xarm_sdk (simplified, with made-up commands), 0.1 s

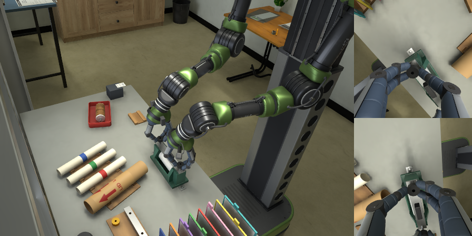R 557 -76 108, -7 1 -100, -99 12 7, 15, tips 0 -17 145, 12 14 147, -12 15 147. L 558 76 107, -5 4 -100, 75 -66 -7, 15, tips 0 18 144, 12 -14 146, -12 -14 146. Base. Camera 1002 670 921, -44 -64 -63, -85 52 7
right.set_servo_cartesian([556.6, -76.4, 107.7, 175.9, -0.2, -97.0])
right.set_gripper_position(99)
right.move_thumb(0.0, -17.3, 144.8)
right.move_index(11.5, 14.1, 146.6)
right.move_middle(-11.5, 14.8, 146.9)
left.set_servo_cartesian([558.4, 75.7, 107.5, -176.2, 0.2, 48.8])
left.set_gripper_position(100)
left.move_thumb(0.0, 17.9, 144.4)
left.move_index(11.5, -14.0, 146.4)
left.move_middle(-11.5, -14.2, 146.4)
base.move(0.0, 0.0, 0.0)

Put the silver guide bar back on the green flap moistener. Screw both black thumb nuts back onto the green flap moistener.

right.set_servo_cartesian([556.8, -75.9, 102.0, 175.9, -0.3, -97.0])
right.set_gripper_position(3)
right.move_thumb(0.0, -4.1, 139.9)
right.move_index(11.5, 3.5, 142.9)
right.move_middle(-11.5, 3.5, 143.1)
left.set_servo_cartesian([558.6, 76.3, 100.7, -176.2, 0.2, 48.8])
left.set_gripper_position(1)
left.move_thumb(0.0, 5.8, 140.3)
left.move_index(11.5, -4.1, 142.4)
left.move_middle(-11.5, -4.1, 142.4)
base.move(0.0, 0.2, 0.0)
